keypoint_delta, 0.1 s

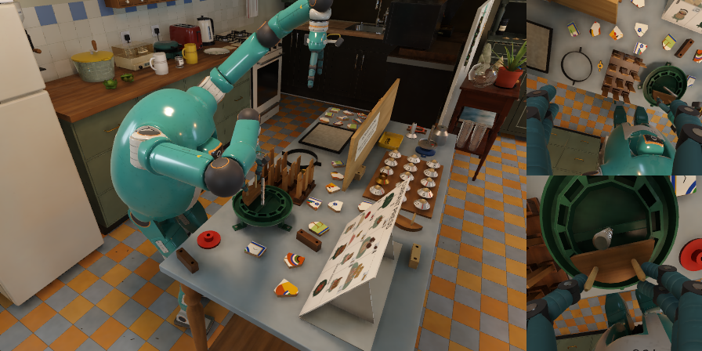R -37 662 929, 1 100 0, -63 0 -78, 58, tips 0 -39 146, 12 38 147, -12 35 146. L 178 349 1116, 0 100 0, -27 0 -96, 126, tips 0 75 145, 12 -74 147, -12 -74 147. Base. Camera 803, 1 57 82, 100 -1 0

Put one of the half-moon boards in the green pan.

R505502497497500496502500503t500503500i500496500m500500500 L500500500
